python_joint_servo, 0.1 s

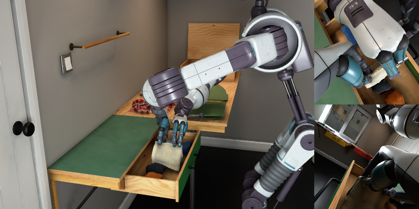R joints 67 36 -88 111 104 -14 -60, 437 183 803, 0 60 -80, 0 80 60, 1, tips 20 46 153, 29 67 155, 6 67 155. L joints 95 46 -102 115 68 -74 -16, 526 180 799, 0 60 -80, -1 80 60, 1, tips 22 -41 154, 30 -63 155, 5 -62 154. Torso joints 487. Base. Camera 105 1658 1491, 27 -91 -31, -96 -28 -2
right.servo_j([1.170, 0.622, -1.540, 1.939, 1.814, -0.238, -1.041])
right.gripper.move(0.001)
right.move_thumb(0.020, 0.046, 0.153)
right.move_index(0.029, 0.067, 0.155)
right.move_middle(0.006, 0.067, 0.155)
left.servo_j([1.654, 0.807, -1.774, 2.015, 1.181, -1.293, -0.283])
left.gripper.move(0.001)
left.move_thumb(0.022, -0.041, 0.154)
left.move_index(0.030, -0.063, 0.155)
left.move_middle(0.005, -0.062, 0.154)
torso.move(0.487)
base.move(0.000, 0.000, 0.000)

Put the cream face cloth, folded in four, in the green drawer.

right.servo_j([1.117, 0.633, -1.491, 1.931, 1.850, -0.270, -1.118])
right.gripper.move(0.000)
right.move_thumb(0.024, 0.068, 0.145)
right.move_index(0.029, 0.050, 0.148)
right.move_middle(0.006, 0.060, 0.152)
left.servo_j([1.642, 0.787, -1.776, 2.003, 1.169, -1.289, -0.272])
left.gripper.move(0.000)
left.move_thumb(0.024, -0.066, 0.146)
left.move_index(0.029, -0.047, 0.148)
left.move_middle(0.006, -0.056, 0.151)
